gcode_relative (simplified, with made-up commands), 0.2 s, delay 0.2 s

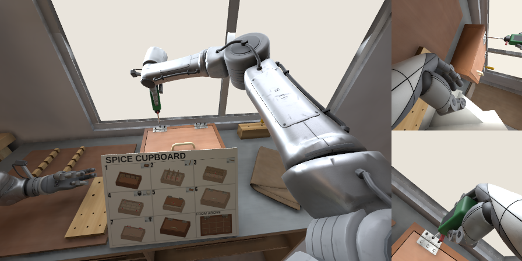R 861 -172 273, 2 4 -100, 98 -20 1, 36, tips 15 27 134, 26 79 135, 7 79 135, -11 46 60. L 647 160 136, -46 -82 33, -48 54 69, 24, tips 15 -30 134, 26 -70 135, 6 -70 136, -11 -44 71. Base. Head -26 35. Camera 135 -37 593, 73 -36 -58, -44 -90 0

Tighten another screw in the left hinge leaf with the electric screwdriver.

T1 G91 G1 X-0.2 Y0.0 Z-1.7 A0.0 B0.0 C0.0 S21.2
T2 G91 G1 X0.0 Y0.0 Z0.0 A0.0 B0.0 C0.0 S24.2
